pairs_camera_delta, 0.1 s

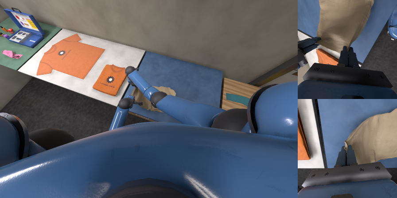R -113 -121 916, 8 34 94, 99 7 -11, 8. L -137 11 850, 6 -9 99, -29 95 11, 7. Base. Head -6 67. Camera 1737, 0 -39 -92

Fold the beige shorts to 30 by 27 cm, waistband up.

R: position x=+1 y=-2 z=-2 rotation rx=-0.2 ry=-0.4 rz=+0.4 grip=-2 | L: position x=+1 y=-1 z=-3 grip=+1 | base forward=+0 left=+0 turn_left=+0.0
